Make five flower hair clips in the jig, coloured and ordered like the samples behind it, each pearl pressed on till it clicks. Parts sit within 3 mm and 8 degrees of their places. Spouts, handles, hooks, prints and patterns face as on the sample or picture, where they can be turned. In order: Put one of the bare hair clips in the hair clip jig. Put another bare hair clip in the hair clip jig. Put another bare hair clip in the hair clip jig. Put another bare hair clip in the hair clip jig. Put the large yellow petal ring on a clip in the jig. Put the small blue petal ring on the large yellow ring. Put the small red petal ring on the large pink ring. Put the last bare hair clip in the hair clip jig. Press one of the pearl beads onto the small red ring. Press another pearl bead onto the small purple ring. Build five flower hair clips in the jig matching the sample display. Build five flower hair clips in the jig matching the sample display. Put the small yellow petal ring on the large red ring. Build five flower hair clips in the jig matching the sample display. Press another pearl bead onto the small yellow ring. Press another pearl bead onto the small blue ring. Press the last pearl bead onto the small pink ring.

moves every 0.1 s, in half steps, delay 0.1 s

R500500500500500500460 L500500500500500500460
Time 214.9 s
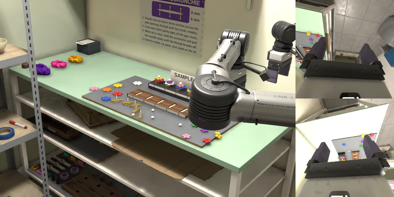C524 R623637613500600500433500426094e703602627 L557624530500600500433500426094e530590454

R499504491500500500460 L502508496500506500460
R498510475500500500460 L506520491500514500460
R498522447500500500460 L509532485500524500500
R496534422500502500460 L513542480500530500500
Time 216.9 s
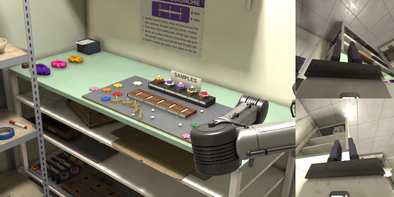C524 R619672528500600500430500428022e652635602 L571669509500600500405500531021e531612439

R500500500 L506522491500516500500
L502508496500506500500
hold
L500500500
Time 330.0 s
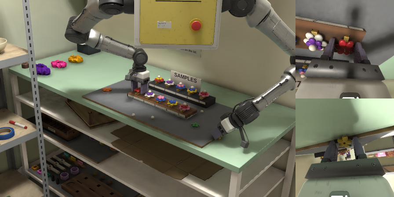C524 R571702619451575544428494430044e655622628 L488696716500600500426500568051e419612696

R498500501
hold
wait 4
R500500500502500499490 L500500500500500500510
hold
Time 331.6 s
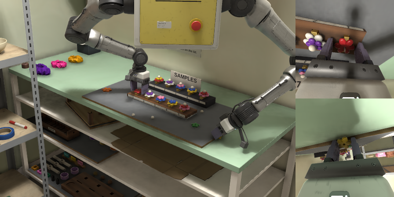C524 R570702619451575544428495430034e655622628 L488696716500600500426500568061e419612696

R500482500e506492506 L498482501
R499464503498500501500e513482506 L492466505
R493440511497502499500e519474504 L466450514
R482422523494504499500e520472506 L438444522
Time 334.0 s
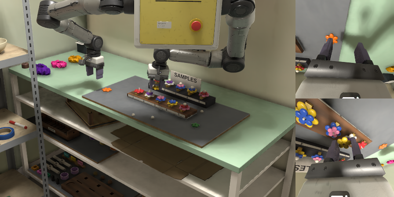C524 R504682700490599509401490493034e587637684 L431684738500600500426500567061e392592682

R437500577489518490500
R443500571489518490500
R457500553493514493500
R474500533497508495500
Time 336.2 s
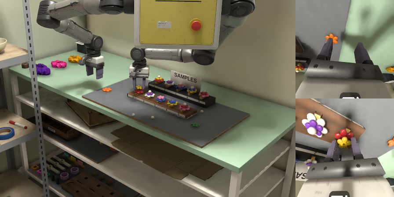C524 R488692719500600500400500510034e562633686 L431684738500600500426500567061e392592682

R500508500
R500504500
R500502500
hold
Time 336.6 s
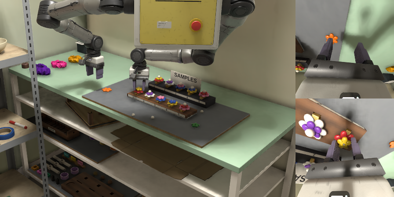C524 R488694719500600500400500510034e562633686 L431684738500600500426500567061e392592682

hold
hold
hold
hold
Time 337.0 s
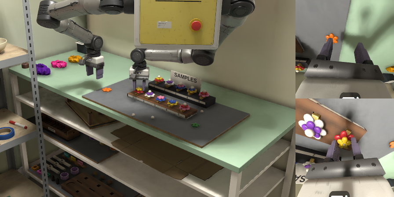C524 R488694719500600500400500510034e562633686 L431684738500600500426500567061e392592682

hold
R500500500500500500510
hold
hold
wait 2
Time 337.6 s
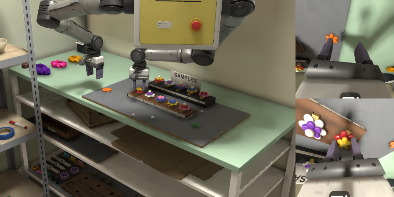C524 R488694719500600500400500510037e562633686 L431684738500600500426500567061e392592682

hold
R502492499e505494508 L505500492500500500462
R503476498 L513502480
R521464489 L528506459
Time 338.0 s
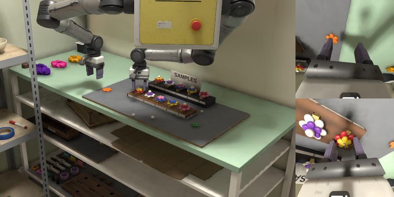C524 R488693719500600500400500510044e562633687 L431684737500600500426500567061e392592682

R550460471500502500500 L546508434
R576474455500504500479 L557510417
R590494448500504500500 L561512410
R594508446499504498500 L561510410
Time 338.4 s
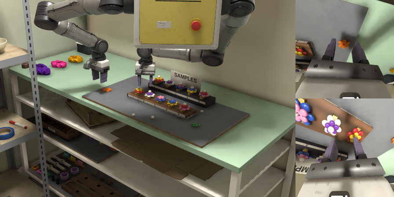C524 R501686712499600500401499512044e581637685 L442686722500600500426500567037e390594678

R594512443499504498500e599516469 L560510411
R594512443500504500500e601510465 L561510412
R595512445500504500500e598506460 L562510411
R595512445499504498500 L562510411
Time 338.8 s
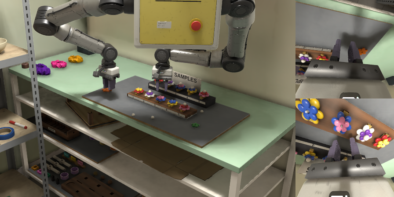C524 R521688700500600501401499515023e603639677 L455688702500600500426500567023e391600676

R593512444499504498500 L558510412e520536502
R593512444500504500500 L560510411
R594512446500504500500 L561510412
R594510446499504498500 L561510410
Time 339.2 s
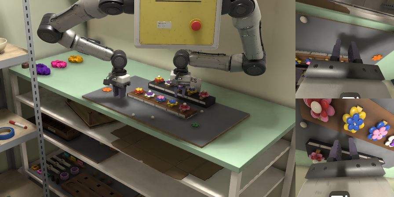C524 R542690687500600500402500518023e624638665 L469690682500600500426500567023e396610675

R589510446500504500500e584468450 L559510413
R574510456500504500500 L548508430
R551506473 L532506454
R525504484 L515504474
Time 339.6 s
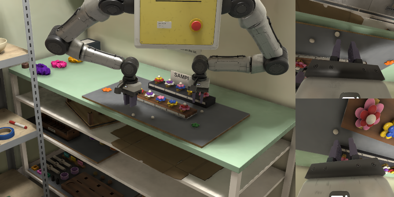C524 R560692677500600500402500520023e639632656 L481692665500600500426500567023e404621673

R510502494 L504502488
L502500496
hold
R500500500
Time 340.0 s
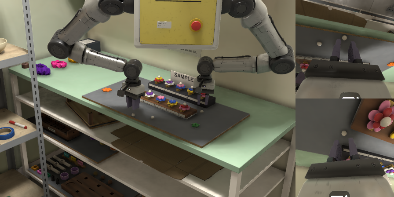C524 R563693676500600500402500520023e640631655 L482693663500600500426500567023e404622673

hold
hold
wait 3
R500516500 L500514500
R500530500 L502530499
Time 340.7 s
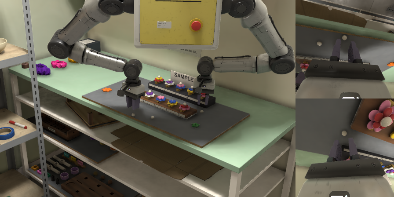C524 R563694676500600500402500520023e640631654 L482694663500600500426500567023e405622673

R499538498 L501540497e510510501
R500540500 L500540500
R501530502 L499530503
R500518500 L500518500
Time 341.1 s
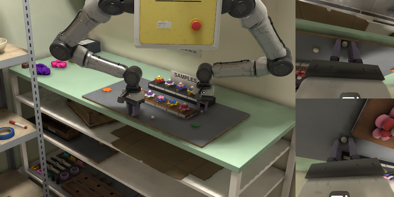C524 R563701676500600500402500520023e638633653 L482701663500600500426500567023e407624673

R500510500 L500510500
R500504500 L500504500
L500502500
R500500500
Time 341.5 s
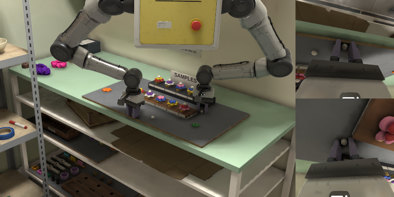C524 R563703676500600500402500520023e638634653 L482703663500600500426500567023e407625672

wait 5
R500500500500500500477 L500500500500500500477
hold
hold
hold
hold
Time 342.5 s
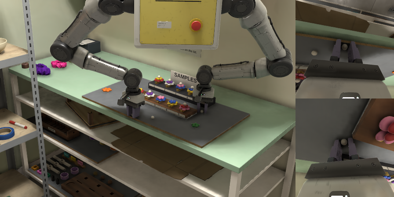C524 R563703676500600500402500520015e638634653 L482703663500600500426500567015e407625672

hold
R499492498 L500492500
R497476499500502500500 L501478502
R483454506500506500500 L502458515
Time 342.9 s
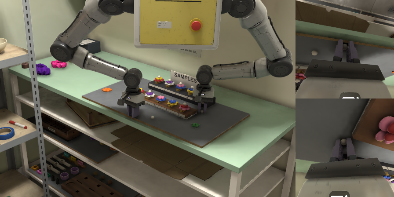C524 R563702675500600500402500521014e638633653 L482702663500600500426500567014e407625672

R460436511500510500500e479506527 L504440537
R432438516500514500500 L505442565
R411456523500518500500 L506460586e504464545
R400470525500522500500 L511476597e512466549
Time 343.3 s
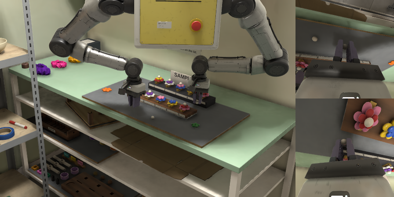C524 R552689678500600500404500529014e628638659 L483691673500600500426500567014e406618679

R400478525500522500500 L513484600
R416482520500518500500 L514486602
R442488513500514500500 L512488601
R469494507 L513488600
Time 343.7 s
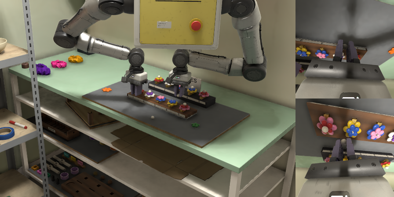C524 R532685683500600500410500543014e610644664 L485687695500600500426500567014e410613688

R489498502 L515486595e524476539
R498498501 L512488580
R498500501500502500500 L505494553
L503498527
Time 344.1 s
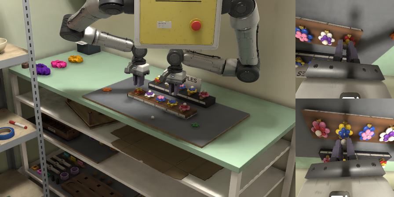C524 R529684684500600500411500545014e608645665 L488684714500600500426500567014e414609695

L502498511
R502500499
L499500503
hold
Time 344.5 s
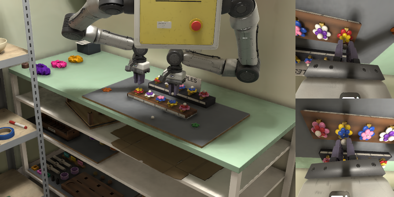C524 R529684683500600500411500546014e608645665 L488684716500600500426500567014e415609695

hold
hold
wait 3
L500516500
L500530500
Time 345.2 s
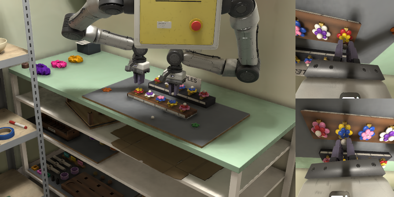C524 R529684683500600500411500546014e608645665 L488685717500600500426500567014e415609695

L502530499
L502524499
L500518500
L500514500
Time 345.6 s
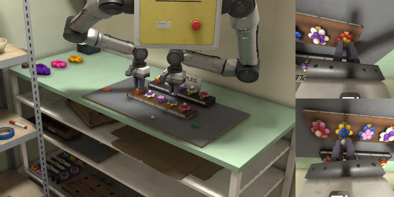C524 R529684683500600500411500546014e608645665 L488691717500600500426500567014e417612694

L499514498
R500502500 L499516498
R500516500 L498520497
R502528499e503500498 L500524496
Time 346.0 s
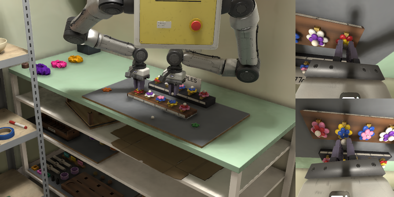C524 R529686684500600500411500546014e608645664 L488692717500600500426500567014e417613694

R503528498e503500498 L500528496
R503522498e502502496 L500530496
R502518496 L499530494
R501514497 L499528494
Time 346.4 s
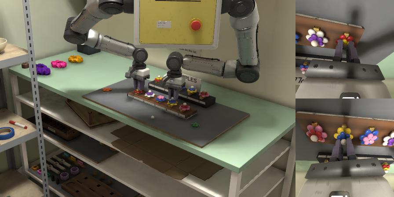C524 R529691684500600500411500546014e608645663 L488693717500600500426500567014e417613694

R503514498 L500520496
R503514498 L500512496
R503518498500500500500 L499504498
R505524497 L499498498
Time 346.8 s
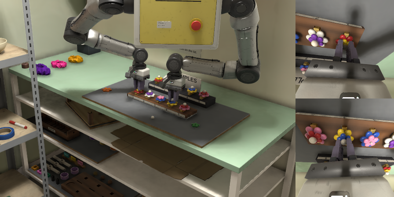C524 R529692684500600499411500545014e608646663 L488693717500600500426500567014e417613694

R505528497 L499494498
R505530497 L500492500
R505530497 L500494500
R505528497
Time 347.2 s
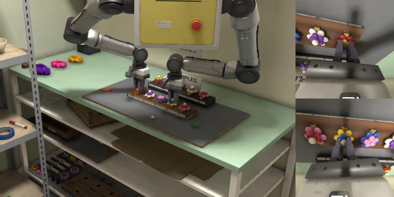C524 R529693684499600499411500545014e608646663 L488692717500600500426500567014e417612694

R503522498
R503512498
R503504498
R502498499
R502494499
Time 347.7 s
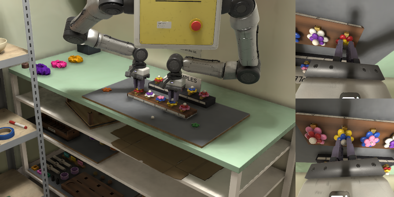C524 R529692683500600500411500546014e608646663 L488691717500600500426500567014e417612694

R500492500
hold
L500500500
hold
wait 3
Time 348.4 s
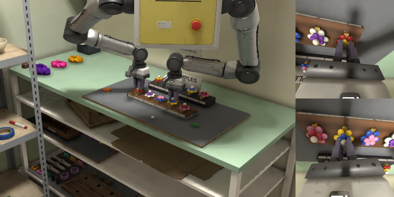C524 R529691683500600500411500546014e608646663 L488691717500600500426500567014e417612694

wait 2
L499500498
L499504498
L500508500
R500500500 L500506500
L500504500
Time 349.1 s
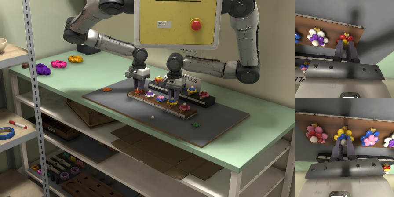C524 R529691683500600500411500546014e608646663 L488692716500600500426500567014e417613694

hold
hold
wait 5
R499504498
R499508498
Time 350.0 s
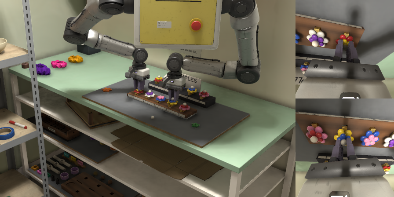C524 R529692683500600500411500546014e608646663 L488692716500600500426500567014e417613694

hold
R500504500
hold
hold
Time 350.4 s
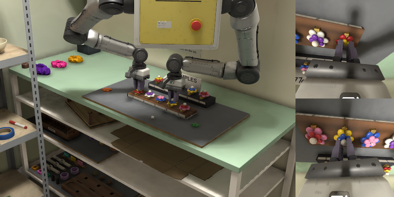C524 R529692683500600500411500546014e608646663 L488692716500600500426500567014e417613694

hold
hold
hold
hold
R500500500
hold
R500502500500500500511 L500500500500500500511
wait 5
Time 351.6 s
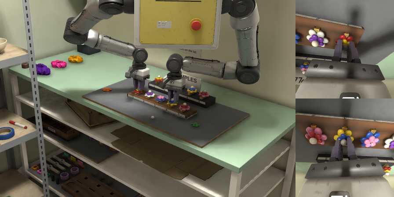C524 R529692683500600500411500546024e608646663 L488692716500600500426500567025e417613694

R500498500 L500498500
R499484498 L498482501
R493472493e496498509 L496462500
R470474471e478506502 L485434502e472460508
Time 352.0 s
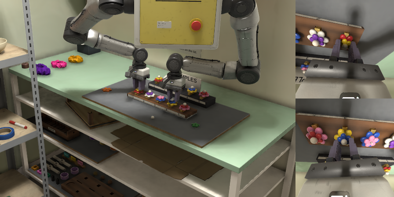C524 R529690683500600500411500546025e608646663 L488690716500600500426500567025e415611694

R447482446e456518490 L470414505500500500540
R430500430e441526478 L442420506500500500540
R429516424e436526469 L426440506498500501540
R432522425e436524465 L435466505498500501540
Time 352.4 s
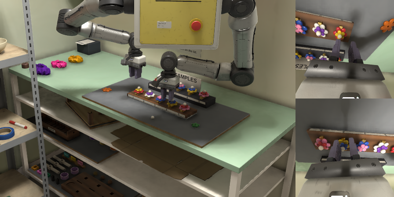C524 R517688671500600500411500546025e596650659 L479673718500600500426500567028e404599692

R436522432e438520466 L457488506500500500537
R454516449e454514475 L479500504
R471508469 L492500503
R487504487
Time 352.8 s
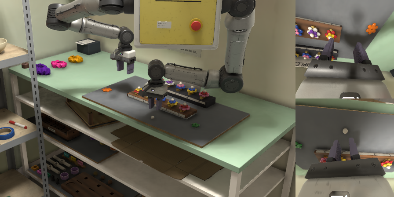C524 R505692657500600500411500546025e586654653 L471670718500600500426500567064e400597689

R495502496 L500500500
R499502498
hold
hold
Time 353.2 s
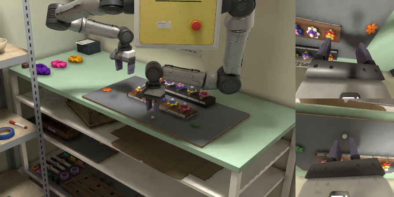C524 R504693656500600500411500546025e585654653 L471670718500600500426500567069e399596689

hold
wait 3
R500514500
R500530500
R500540500
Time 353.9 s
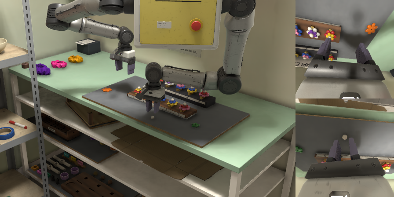C524 R504696656500600500411500546025e585654652 L471670718500600500426500567069e399597689

R500540500
R499530498
R499518498
R500508500
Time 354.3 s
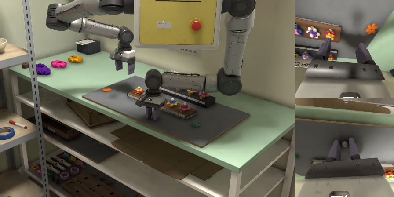C524 R504703656500600500411500546025e585655651 L471670718500600500426500567069e399597689

R500504500
hold
hold
hold
hold
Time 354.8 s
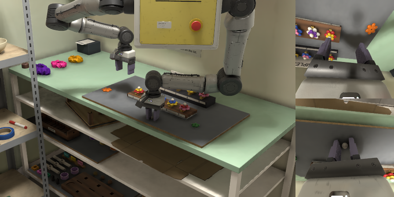C524 R504703656500600500411500546025e585655651 L471670718500600500426500567069e399597689

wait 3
R501500502500500500475
hold
R500500500
hold
hold
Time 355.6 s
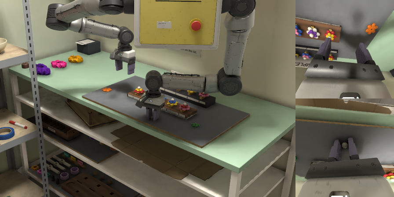C524 R504703656500600500411500546015e585655651 L471670718500600500426500567069e399597689

hold
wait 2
R500494500
R501482502e502496511
R503462512
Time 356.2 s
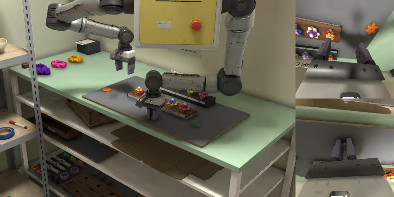C524 R504702656500600500411500546014e586654652 L471670718500600500426500567069e399596689

R508442528
R515442547
R522454569
R525470586e519480549
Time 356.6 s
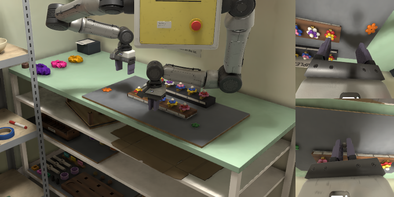C524 R506691664500600500411500546014e588652658 L471670718500600500426500567069e400596689

R527478592e521476553
R525482588e520478547
R524484584e517478542
R521488567
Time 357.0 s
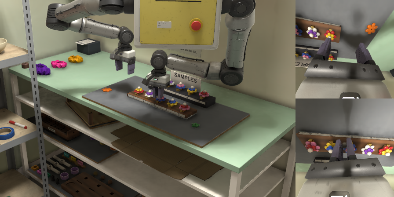C524 R512686683500600500411500546014e592647668 L471670718500600500426500567069e399597689

R514492545
R508496524
R504498510
hold
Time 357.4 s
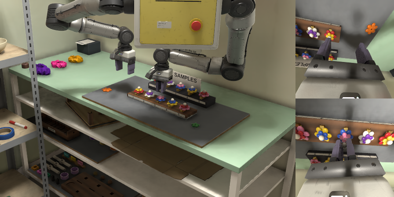C524 R515684692500600500411500546014e593645671 L471670718500600500426500567069e399596689

hold
R498500501
hold
hold
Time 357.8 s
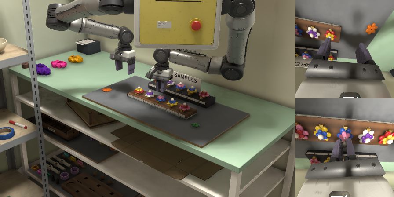C524 R515684693500600500411500546014e593645671 L471670718500600500426500567069e399596689

hold
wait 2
R502514499
R502528499
R502530499
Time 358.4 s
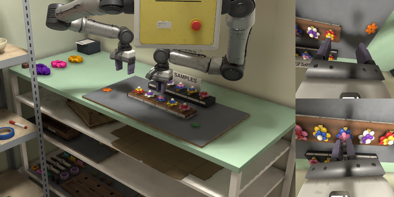C524 R515687693500600500411500546014e593646670 L471670718500600500426500567069e399597689

R500524500
R500518500
R499514498
R499514498
